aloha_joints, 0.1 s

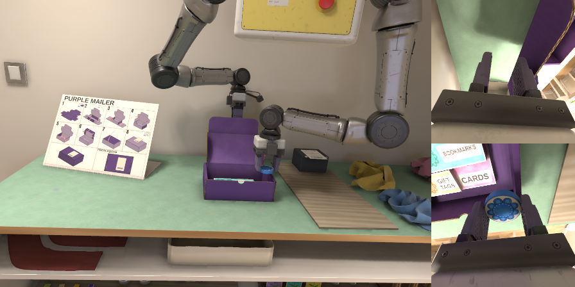R joints -2 14 -83 108 0 -95 65, 69 28 116, 0 -2 -100, 32 -95 1, 50. L joints 20 40 -53 114 54 -97 -16, 324 188 215, -24 -7 -97, -92 -30 25, 34. Torso joints 752. Base. Camera -879 -10 466, 93 22 -29, 25 -97 7
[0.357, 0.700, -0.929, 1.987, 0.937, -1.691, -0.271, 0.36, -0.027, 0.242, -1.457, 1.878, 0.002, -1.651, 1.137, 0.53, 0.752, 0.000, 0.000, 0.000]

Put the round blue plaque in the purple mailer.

[0.357, 0.699, -0.929, 1.985, 0.936, -1.688, -0.271, 0.36, -0.018, 0.133, -1.465, 1.709, -0.002, -1.588, 1.142, 0.42, 0.753, 0.000, 0.000, 0.000]
